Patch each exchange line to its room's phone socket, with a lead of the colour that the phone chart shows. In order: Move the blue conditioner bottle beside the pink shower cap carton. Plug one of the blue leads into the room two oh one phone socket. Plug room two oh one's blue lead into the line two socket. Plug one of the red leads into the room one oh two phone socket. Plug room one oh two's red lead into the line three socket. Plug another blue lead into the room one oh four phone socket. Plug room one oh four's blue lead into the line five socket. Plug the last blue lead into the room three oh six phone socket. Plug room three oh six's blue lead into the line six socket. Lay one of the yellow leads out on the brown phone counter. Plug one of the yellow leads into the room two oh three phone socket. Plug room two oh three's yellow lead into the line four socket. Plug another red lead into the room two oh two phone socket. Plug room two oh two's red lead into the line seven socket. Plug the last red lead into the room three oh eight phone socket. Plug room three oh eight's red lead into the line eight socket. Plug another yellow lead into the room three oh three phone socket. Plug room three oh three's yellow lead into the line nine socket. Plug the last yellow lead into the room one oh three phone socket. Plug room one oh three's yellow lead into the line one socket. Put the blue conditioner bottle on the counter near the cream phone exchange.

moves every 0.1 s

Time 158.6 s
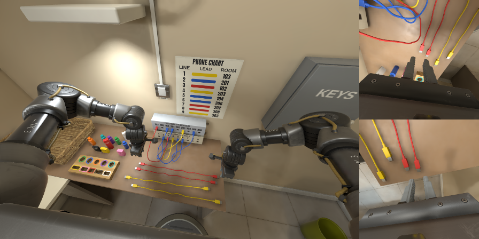C546 R561676313500600500516500599023e611572308 L443661334484599505487502401021e403560330

R499506500 L490548496499504507500
R499504500 L496543498
R499504499 L499530499e503526496
L500513500
hold
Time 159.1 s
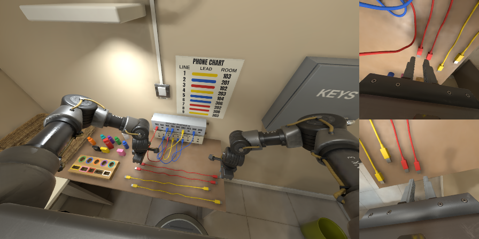C546 R561679313500600500516500599023e611574307 L441678333478597504483500401021e409573329

hold
L500500500
hold
R500503501 L500503500
R500508500 L500508500
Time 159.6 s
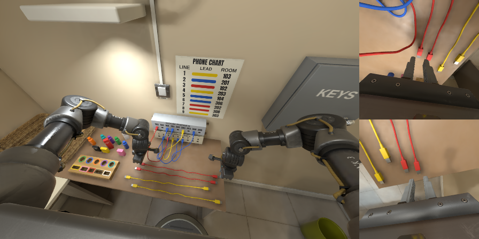C546 R561679313500600500516500599023e611574307 L441679333478597504483501401021e409573329

R500516500 L500516500499500500500
R500524500 L500524500
R500526501 L500527500
R500522500 L500523500
R500516500 L500516500
